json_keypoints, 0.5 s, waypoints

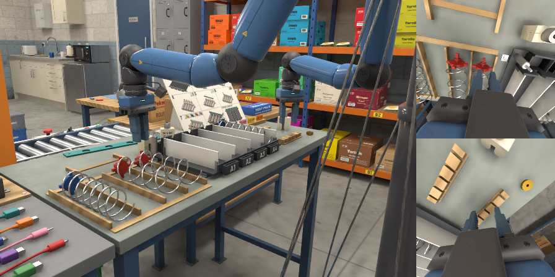R 380 -300 926, 0 0 -100, -62 -79 1, 40. L 550 293 949, -7 -1 -100, 0 -100 1, 17. Base. Camera -222 920 1219, 61 -74 -27, -77 -64 1
{"right": {"points": [381.0, -299.6, 1045.7, 398.9, -276.4, 925.5, 362.0, -323.5, 925.8]}, "left": {"points": [557.9, 293.8, 1068.9, 550.1, 274.0, 949.4, 550.1, 311.2, 949.0]}, "base": [0.0, 0.0, 0.000]}

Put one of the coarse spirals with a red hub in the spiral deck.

{"right": {"points": [381.5, -300.1, 1045.4, 399.1, -276.9, 925.2, 362.2, -323.9, 925.6]}, "left": {"points": [557.6, 302.3, 1053.0, 550.0, 283.1, 933.3, 550.0, 320.2, 933.1]}, "base": [0.0, -0.1, 0.000]}
